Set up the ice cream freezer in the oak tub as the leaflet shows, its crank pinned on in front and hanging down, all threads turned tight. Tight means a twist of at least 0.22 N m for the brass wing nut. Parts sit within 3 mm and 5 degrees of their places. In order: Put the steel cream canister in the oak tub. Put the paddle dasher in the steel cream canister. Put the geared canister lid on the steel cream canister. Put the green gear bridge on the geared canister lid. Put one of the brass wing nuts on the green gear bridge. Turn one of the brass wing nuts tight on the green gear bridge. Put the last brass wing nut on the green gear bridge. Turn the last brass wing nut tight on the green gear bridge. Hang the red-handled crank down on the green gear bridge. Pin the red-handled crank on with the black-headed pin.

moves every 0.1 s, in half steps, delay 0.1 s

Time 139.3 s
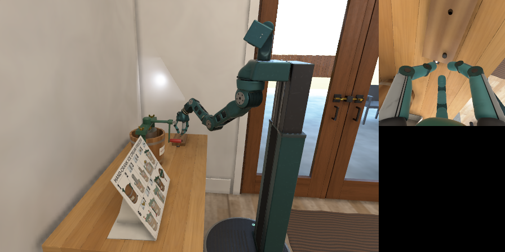C520 R481656644494600500594506467027t500478652i519511653m481511653e534614582

R497506505
R498502501
hold
hold
hold
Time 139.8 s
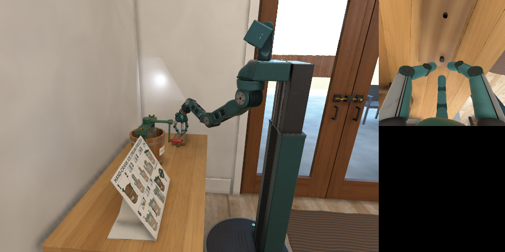C520 R481657646500600499594500466027t500478652i519511653m481511653e531611584

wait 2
R500508500
R501518502
R501532502
R498542501
R498546501
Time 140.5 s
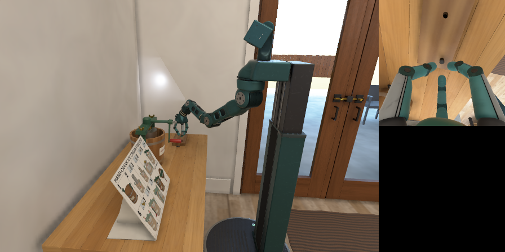C520 R481660646500600500594500466027t500478652i519511653m481511653e531611584

R500540500
R500528500
R500520500
hold
R500504500
